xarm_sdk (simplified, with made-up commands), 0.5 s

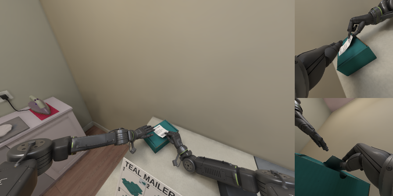R 539 -174 888, 79 48 -37, 43 0 91, 0, tips 13 35 104, 14 42 105, 5 38 52, -9 36 47, -18 35 43. L 524 -31 876, 17 -24 -96, -55 78 -29, 25, tips 46 -87 62, 23 -120 81, 4 -129 86, -14 -121 82, -33 -104 72. Base. Camera 142 -10 1452, 83 -8 -56, -10 -100 0
right.set_servo_cartesian([539.3, -173.9, 888.5, 112.4, -11.8, 116.3])
right.set_gripper_position(0)
right.move_thumb(12.7, 34.9, 103.8)
right.move_index(14.2, 41.8, 105.1)
right.move_middle(5.2, 37.7, 52.4)
right.move_ring(-8.8, 35.8, 47.2)
right.move_little(-18.3, 34.6, 42.6)
left.set_servo_cartesian([524.5, -31.4, 876.5, -163.2, 0.1, -145.0])
left.set_gripper_position(261)
left.move_thumb(46.2, -87.3, 62.1)
left.move_index(22.6, -120.2, 81.4)
left.move_middle(3.8, -129.1, 85.8)
left.move_ring(-14.4, -121.4, 81.6)
left.move_little(-33.5, -103.5, 71.5)
base.move(0.0, 0.0, 0.0)

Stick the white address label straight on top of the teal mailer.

right.set_servo_cartesian([538.9, -173.5, 888.4, 112.4, -11.8, 116.3])
right.set_gripper_position(4)
right.move_thumb(18.3, 53.0, 95.8)
right.move_index(18.2, 19.7, 93.1)
right.move_middle(5.2, 37.7, 52.3)
right.move_ring(-9.0, 36.1, 47.1)
right.move_little(-18.0, 34.6, 42.5)
left.set_servo_cartesian([541.1, -58.7, 867.7, -162.8, -0.2, -144.0])
left.set_gripper_position(263)
left.move_index(22.7, -120.4, 81.3)
left.move_middle(3.7, -128.5, 86.3)
left.move_ring(-14.3, -120.8, 82.4)
left.move_little(-33.1, -102.9, 72.0)
